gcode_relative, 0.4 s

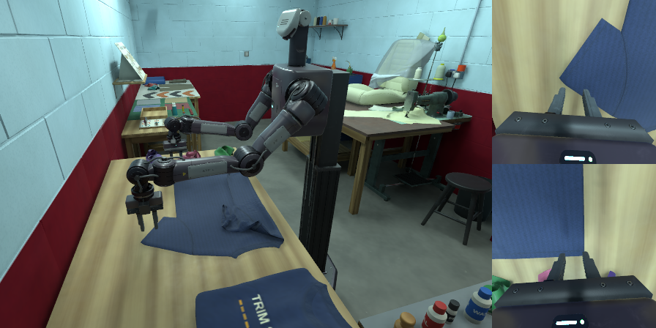R 602 -185 868, 0 0 -100, 99 15 0, 33. L 650 342 872, 0 0 -100, -99 -14 0, 33. Base. Camera 424 1143 1463, -12 -90 -42, -99 14 0

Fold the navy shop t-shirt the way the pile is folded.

T1 G91 G1 X-0.3 Y0.6 Z-3.0
T2 G91 G1 X-0.1 Y0.4 Z-3.6
